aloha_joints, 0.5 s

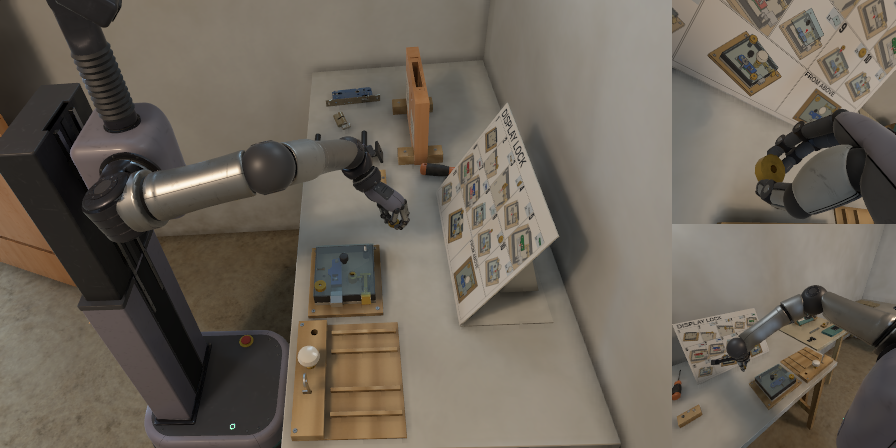R joints 106 2 52 82 75 68 -63, 558 38 888, 1 0 -100, 86 -51 1, 16, tips 12 26 104, 20 56 105, 4 53 104, -8 36 47. Torso joints 780. Base. Camera 525 -853 1778, -8 71 -70, 100 2 -9
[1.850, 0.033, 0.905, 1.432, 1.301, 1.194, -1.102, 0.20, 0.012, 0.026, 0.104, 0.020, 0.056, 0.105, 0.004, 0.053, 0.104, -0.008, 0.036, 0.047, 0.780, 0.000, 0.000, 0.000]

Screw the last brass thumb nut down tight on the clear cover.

[2.089, 0.433, 0.744, 1.919, 1.049, 0.534, -1.787, 0.02, 0.014, 0.044, 0.097, 0.018, 0.044, 0.102, 0.005, 0.046, 0.102, -0.008, 0.037, 0.047, 0.780, 0.000, 0.000, 0.000]
